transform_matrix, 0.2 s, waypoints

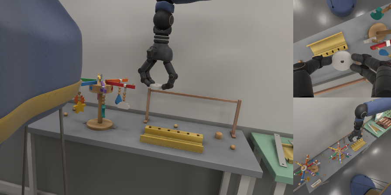R 658 -243 219, 2 0 -100, 41 91 1, 48, tips 0 -38 161, 15 33 161, -15 33 160. Base. Camera -210 -390 404, 94 20 -26, 23 -97 9
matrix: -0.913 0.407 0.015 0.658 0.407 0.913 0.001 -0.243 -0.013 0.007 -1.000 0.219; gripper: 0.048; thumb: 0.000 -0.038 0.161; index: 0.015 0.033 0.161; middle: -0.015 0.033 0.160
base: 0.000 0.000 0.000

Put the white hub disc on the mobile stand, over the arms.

matrix: -0.930 0.367 0.006 0.660 0.367 0.930 0.000 -0.189 -0.006 0.002 -1.000 0.243; gripper: 0.033; thumb: 0.000 -0.034 0.161; index: 0.015 0.030 0.160; middle: -0.015 0.030 0.160
